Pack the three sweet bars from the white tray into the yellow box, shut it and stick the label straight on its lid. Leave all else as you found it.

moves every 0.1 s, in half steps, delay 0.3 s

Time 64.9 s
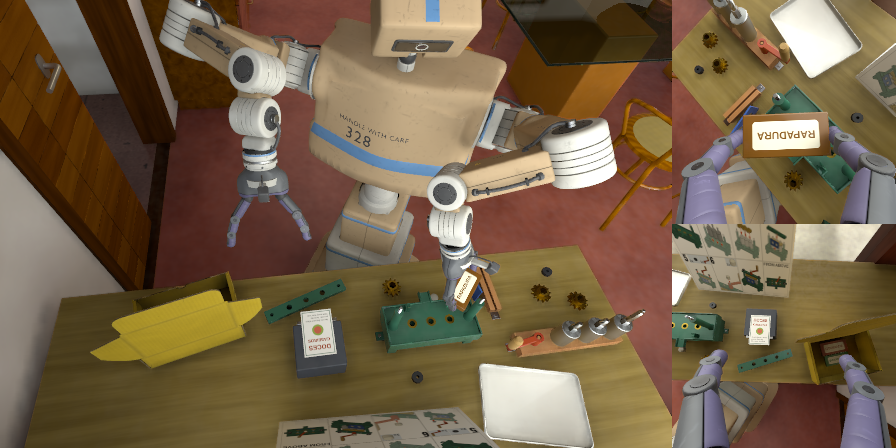C556 R472674353506588453401500486126t500426646i500574647e434611429 L578712350537592488445512418092t500557646i500448647e596613358

L478518544497504495500
L491508523498502500500
hold
hold
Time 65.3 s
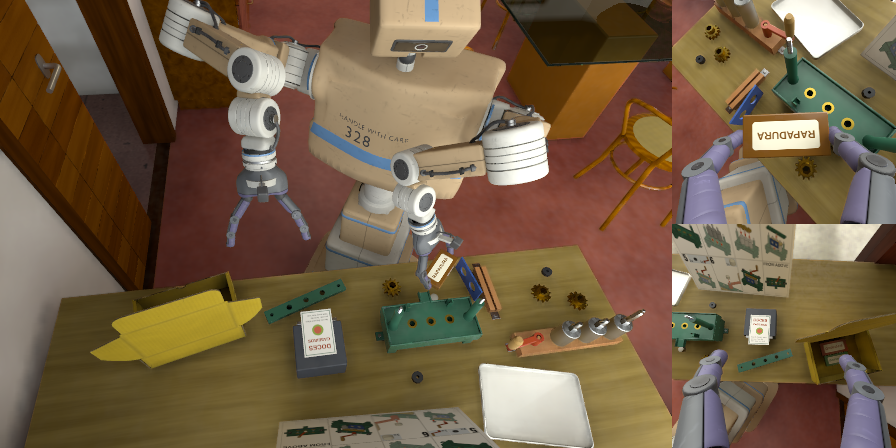C556 R471674353507588453401500486126t500426646i500574647e434611429 L569718364543588480441511420092t500557646i500448647e575618362

L502498500502500500500
L502498502
B501499498
B505496490
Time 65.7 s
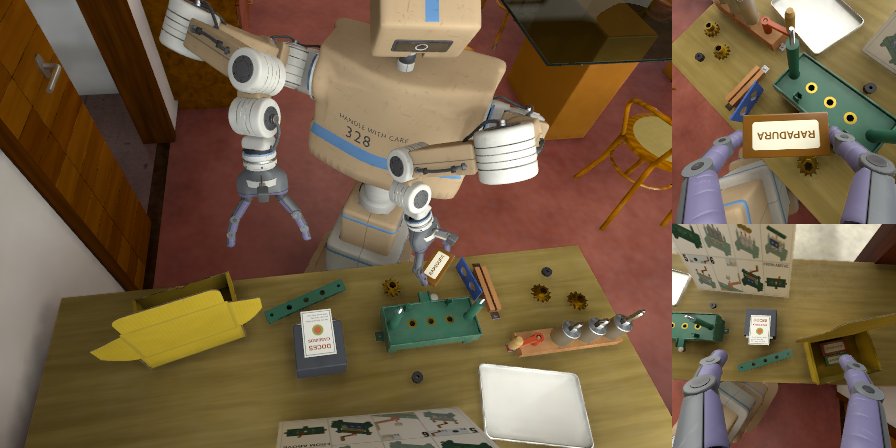C556 R472674353507588453401500486126t500426646i500574647e434611429 L568719366543588479440510421092t500557646i500448647e572619363

B510490478
B515485467
B520480457
B524476447
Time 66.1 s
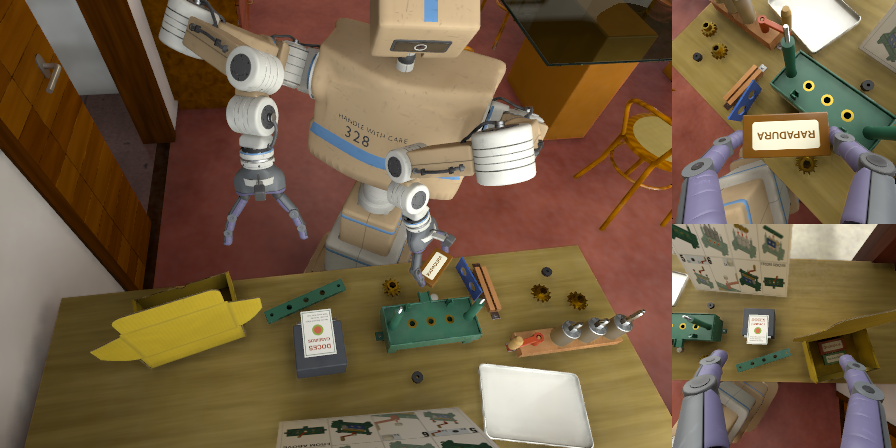C556 R469673354505588453401500488126t500426646i500574647e433611429 L566719365542588479438510422092t500557646i500448647e570619362

B527471437
B530468431
B532466427
B534463422
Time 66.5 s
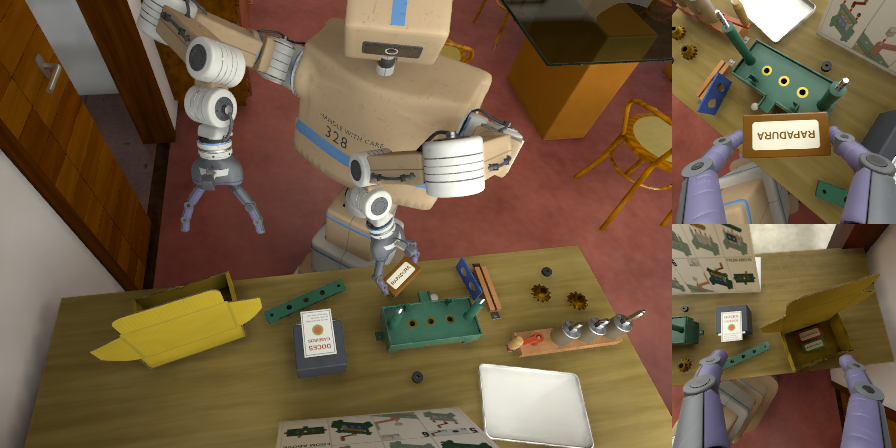C556 R444674360499588453400500502126t500426646i500574647e421611439 L541720357539588473428511431092t500557646i500448647e548619355

B535462419
B535462420
B534464423
B532466427
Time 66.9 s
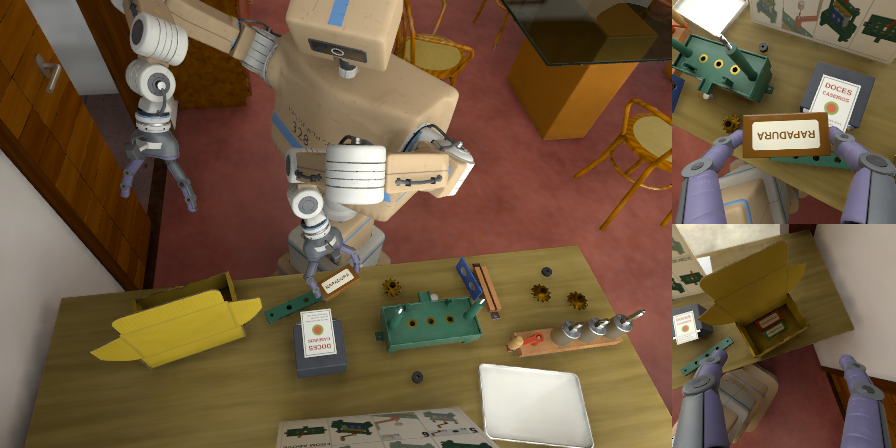C556 R408673378489588454403500524126t500426646i500574647e403611459 L502719354532588465415511449092t500557646i500448647e510619350

B530468432
B527471440
B523475447
B520480455
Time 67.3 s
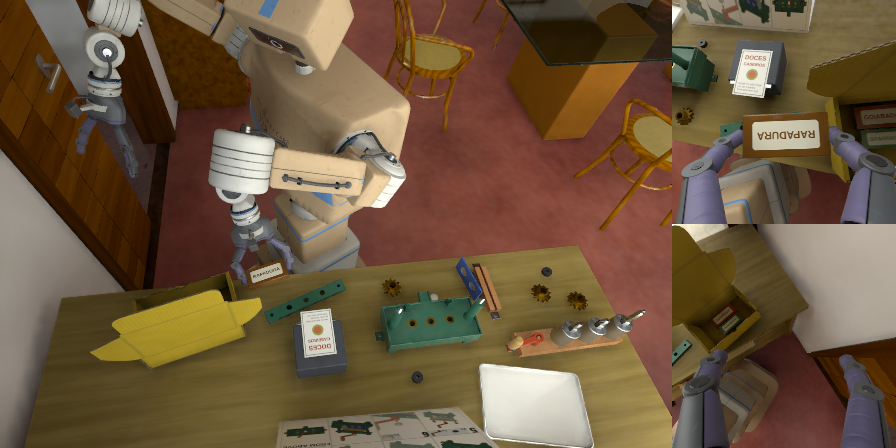C556 R375674404479588458411500545126t500426646i500574647e389611485 L462719359524588459405511469092t500557646i500448647e468619354

B515486467
B510490478
B504495490
hold
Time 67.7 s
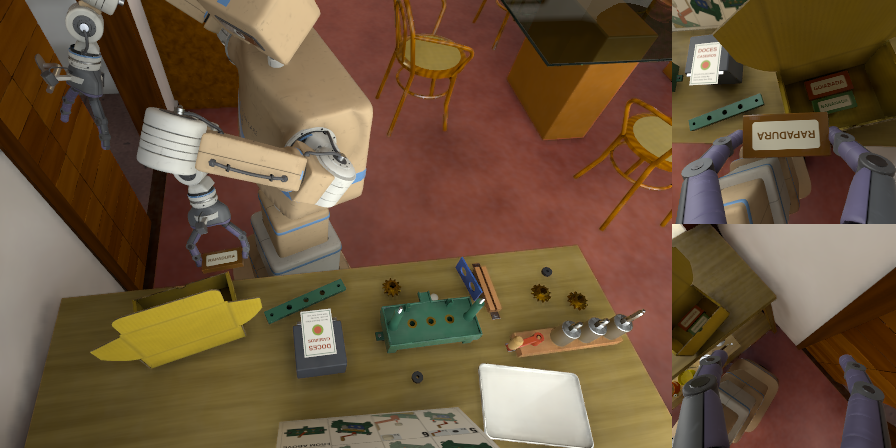C556 R358674425473588461419500558126t500426646i500574647e383611504 L437719368517588456402511484092t500557646i500448647e440619362

hold
hold
hold
hold
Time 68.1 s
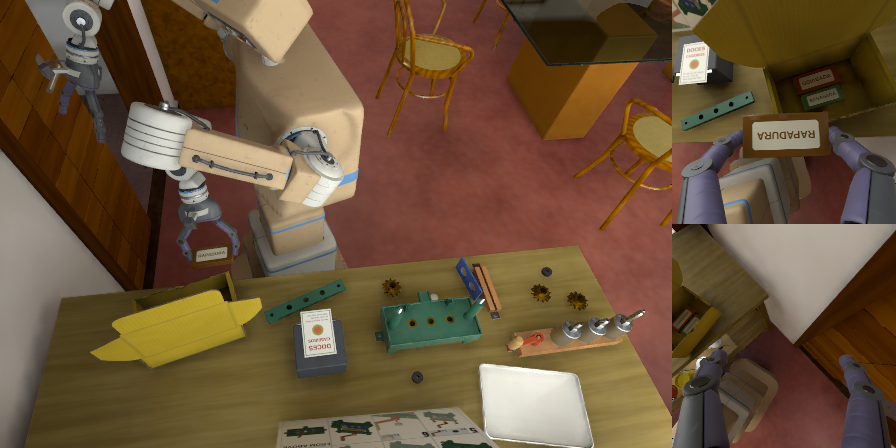C556 R356673429472588462420500560126t500426646i500574647e382611509 L433719369516588455401511486092t500557646i500448647e433619365

hold
hold
L496502489500498502500e502496498
L489510475501494504500e503502486
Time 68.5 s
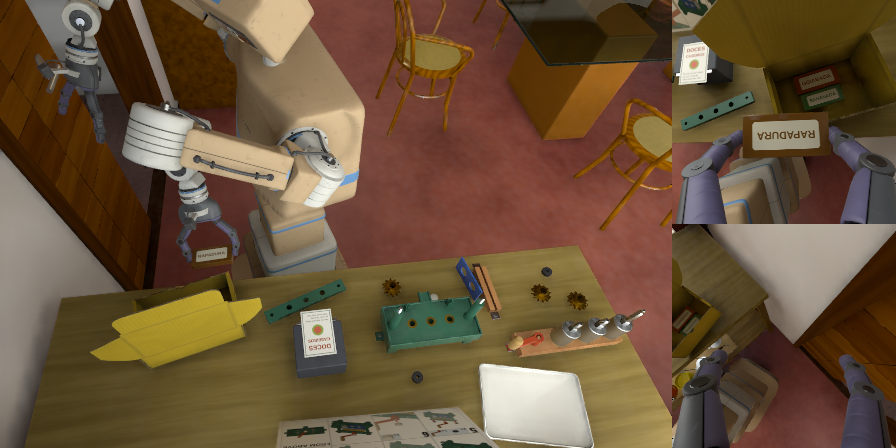C556 R355674429472588462420500560126t500426646i500574647e382611509 L432719369516588455402511486092t500557646i500448647e433619365

L478520458503490505500e501512467
L470528442503486507500
L462532430502482509500
L461534426502482511500
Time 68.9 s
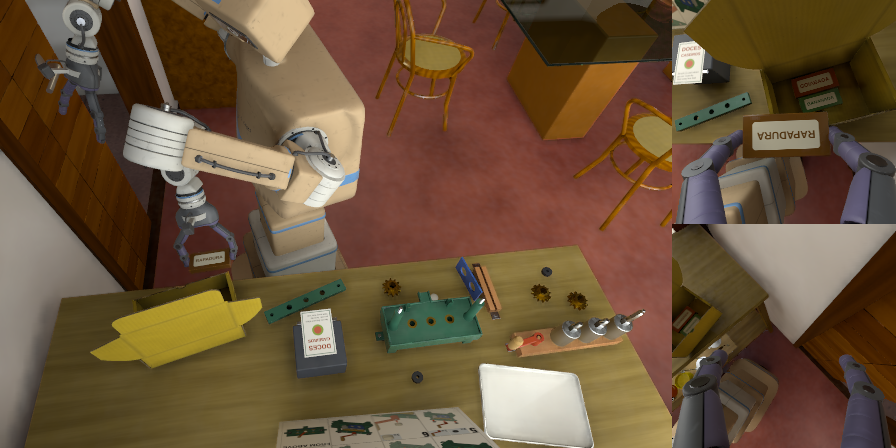C556 R355674429472588462420500560126t500426646i500574647e382611509 L431721366516589456402509483092t500557646i500448647e433619364

L461534426502482511500
L465530435502484511500
L474522451500488508500
L485512468501494506500
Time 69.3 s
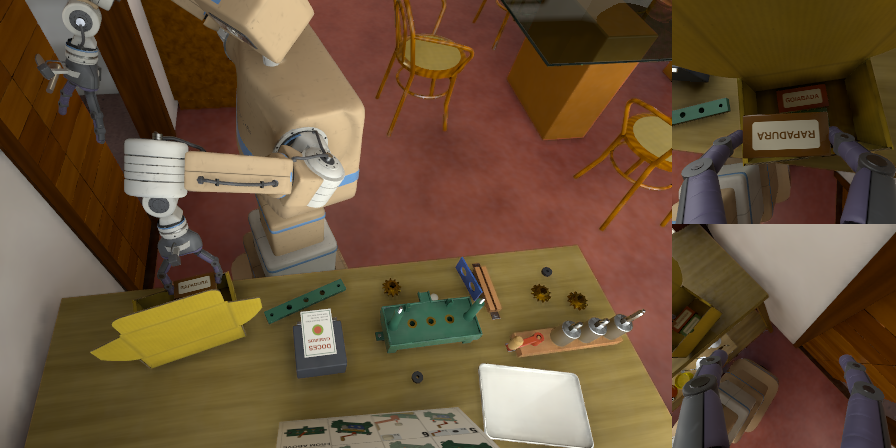C556 R355674429472588462420500560126t500426646i500574647e382611509 L422729351516590460404504471092t500557646i500448647e434624353

L493504484
L501498496500498502500
hold
hold
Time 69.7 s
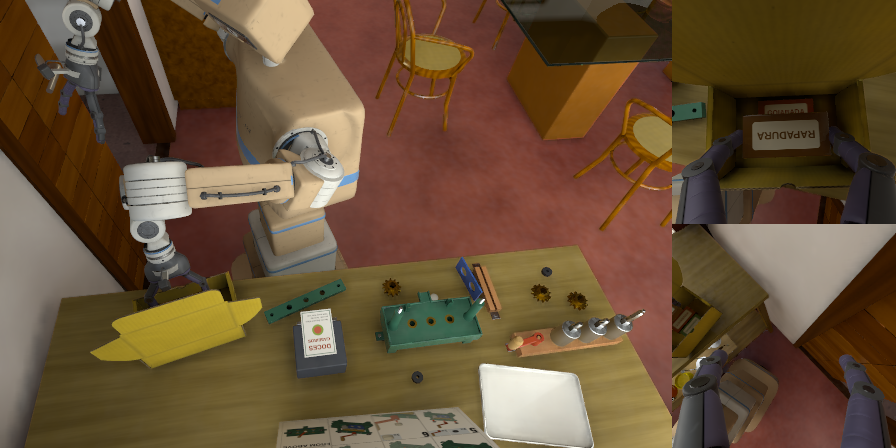C556 R355674429472588463420500560126t500426646i500574647e382611509 L417734342515591463407500464092t500557646i500448647e435629346

hold
hold
L500498500
hold
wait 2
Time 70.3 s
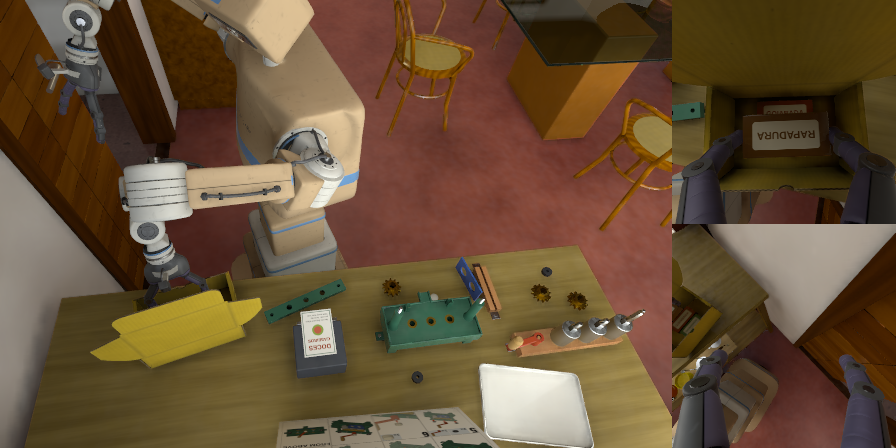C556 R355674429472588463420500560126t500426646i500574647e382611509 L417734341515591462407500463092t500557646i500448647e435630346

L504512499e495518495
L505528497500502500500e493538486
L508548493e489558483
L510560492
L510564494
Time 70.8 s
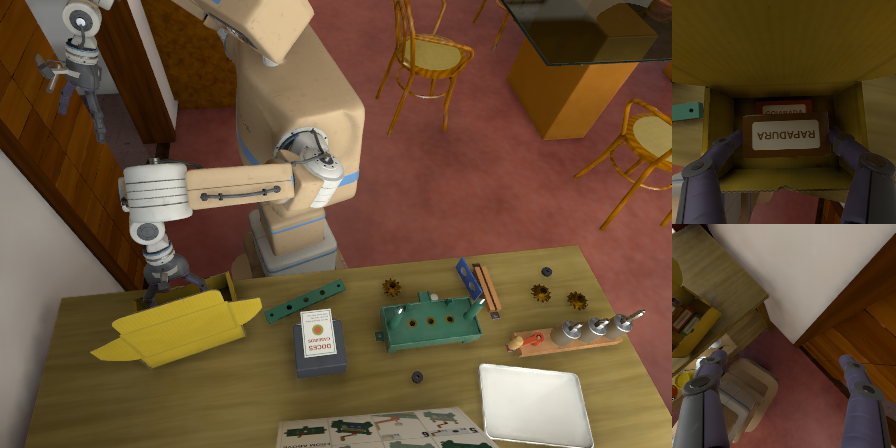C556 R356674429472588463420500560126t500426646i500574647e382611509 L416735341515591462407500463092t500557646i500448647e434631345

L509560496e494564489
L507544497
L504528499
hold
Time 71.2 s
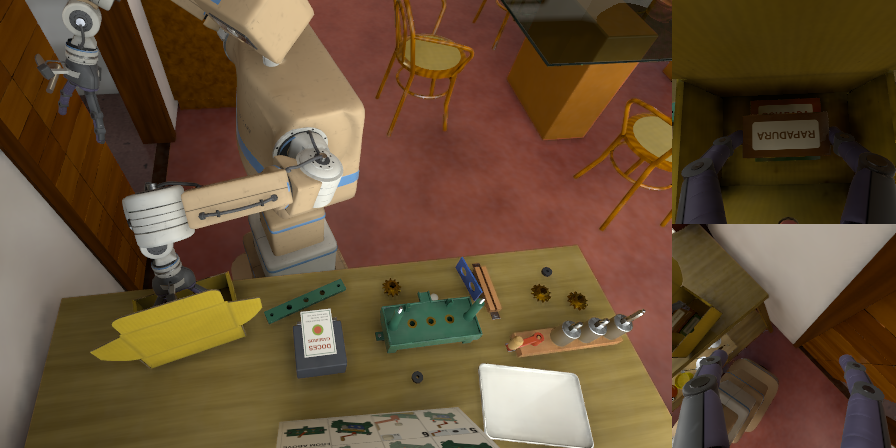C556 R355674428472588463420500560126t500426646i500574647e382611509 L418748340515591462407500464092t500557646i500448647e432643343

L502500502
hold
hold
Lt500491501i500513500
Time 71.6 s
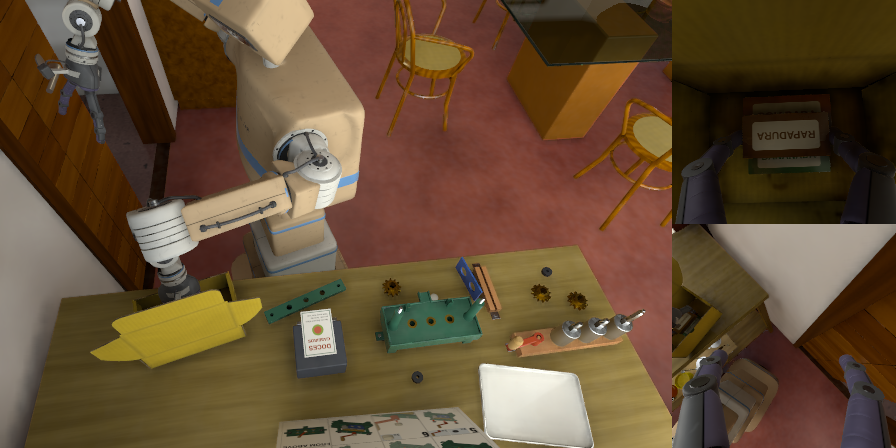C556 R356673429472588463420500560126t500426646i500574647e383612509 L418755339515591462407500464092t500557646i500448647e432650341

Lt500497500i500504500
Lt500501500i500499500
Lt500503500i500497500
Lt500505500i500496500
Lt500506500i500492500
Lt500503500i500494500
Lt500499500
Lt500498500
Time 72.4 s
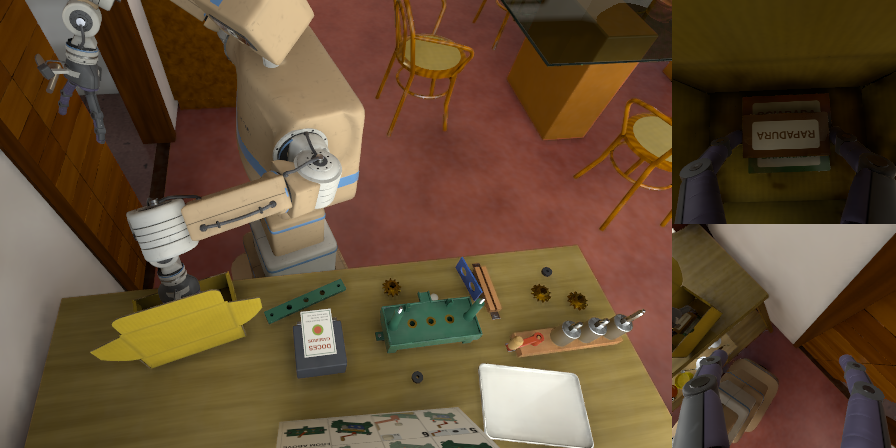C556 R356674429472588463420500560126t500426646i500574647e383612509 L418755339515591462407500464098t500560646i500445647e432650341

hold
L502496500
L502482500
L502464502
L500440508
L496424518500498500500
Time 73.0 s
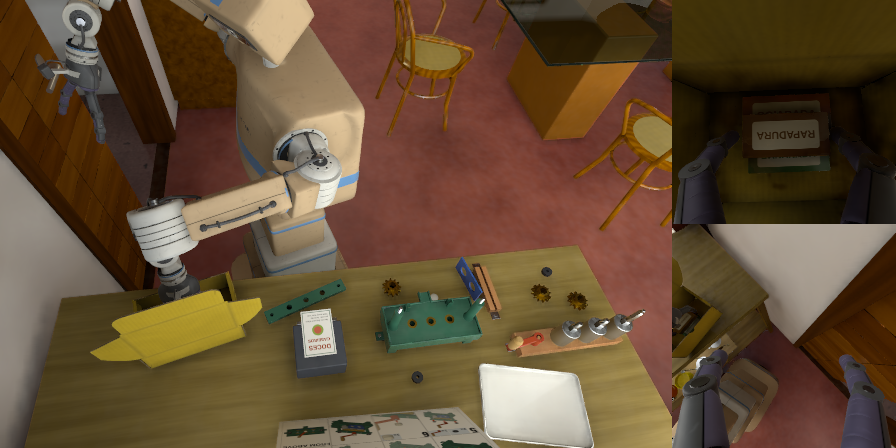C556 R355674429472588463420500560126t500426646i500574647e383612509 L418755339515591462407500464106t500562646i500439647e432650341

L488426538500488500500
L480442555502478500500e484462546
L474468564502470500500e475478556
L472494561502466500500e474502552
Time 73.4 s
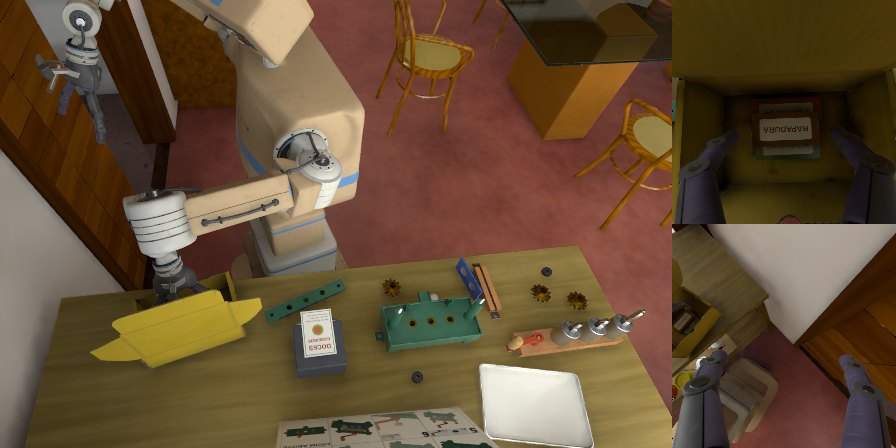C556 R356674429472588463420500560126t500426646i500574647e383612509 L418744341514592462407500464106t500562646i500439647e434642341

L479522551504470501500
L486538538503478503500
L494542519502488502500
L501536506500498500500
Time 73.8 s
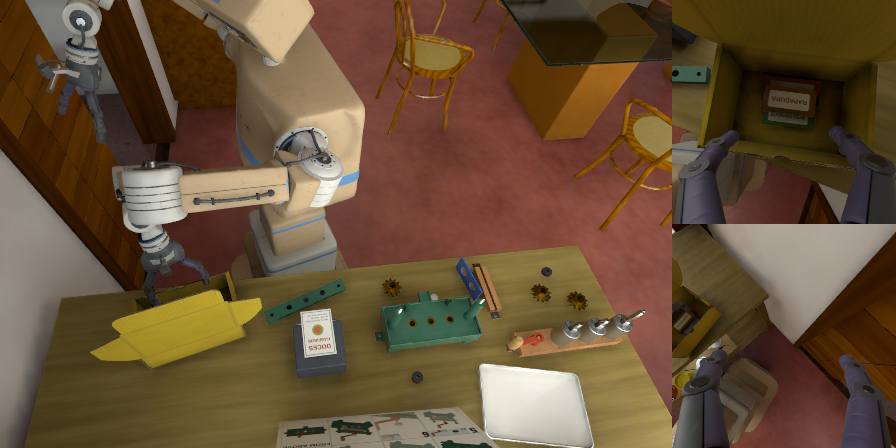C556 R355674429472588463420500560126t500426646i500574647e382611509 L413736352520592466414500449106t500562646i500439647e429637351

L504520501500512500500
L506504501500522500500
L514498503500526502500
L521498505502526502500
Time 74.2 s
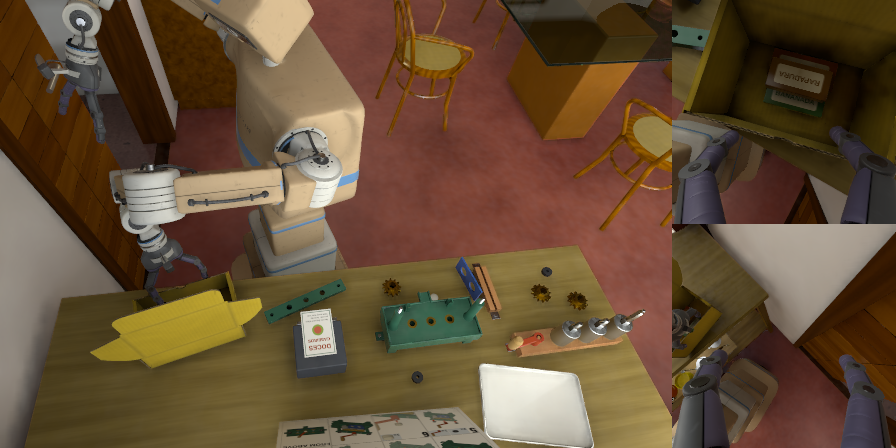C556 R355674429472588463420500560126t500426646i500574647e382611509 L410744358524593471422500437106t500562646i500439647e426645355

L526498504502526500500
L526498504500528500500
L526498504500528500500
L526498504500528498500
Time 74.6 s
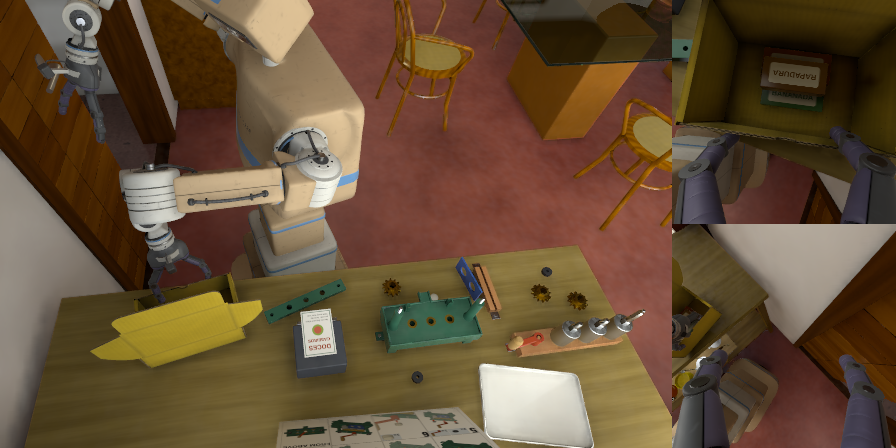C556 R355674429472588462420500560126t500426646i500574647e382611509 L412746359518593467413499451105t500562646i500439647e427644354

L528498504500528498500
L524498503498526500500
L516498501498512500500i500499500
L508496502500498500500
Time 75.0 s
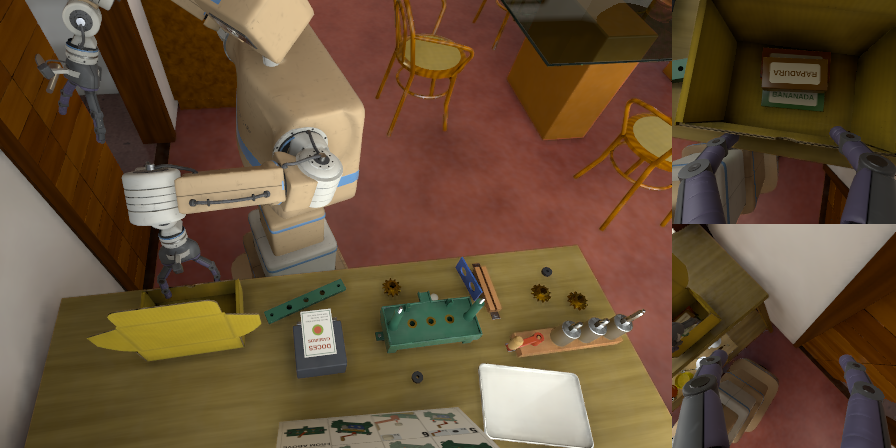C556 R355674429472588462420500560126t500426646i500574647e382611509 L417746360512593465405500469106t500562646i500439647e427642353

L502486500500488500500
L500472500500486500500
L502450500500490500500e511462498
L502436498e517448498
